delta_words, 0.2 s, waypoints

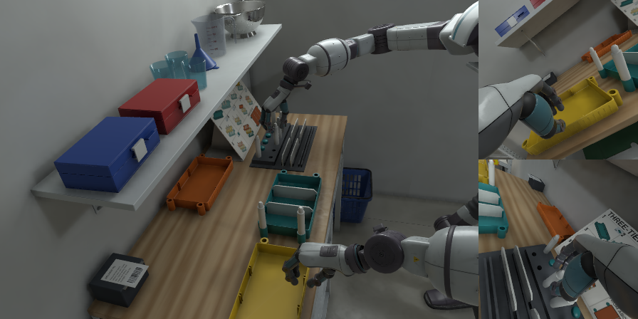R 70 771 1380, 0 100 1, -93 1 -37, 30, tips 22 32 153, 34 83 154, 9 83 154. L 76 794 608, -32 94 10, 90 34 -29, 20, tips 21 -38 153, 34 -78 155, 9 -79 155. Base. Camera 883, -6 55 83, 99 12 0

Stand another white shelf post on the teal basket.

R down 6 close 9t500504500i500494500m500494500 L right 0 tipaway 0 open 1t500500500i500500499m500500500 B500500500
